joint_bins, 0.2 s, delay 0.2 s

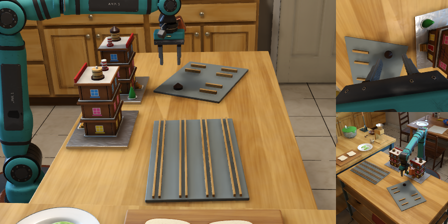R joints -29 2 94 0 85 -74, 595 299 996, -1 -1 -100, -97 -23 1, 54. Base. Camera 1120 -1228 1597, -30 84 -45, 95 31 -5

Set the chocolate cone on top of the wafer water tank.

127 130 132 128 122 129 126 128 128 128
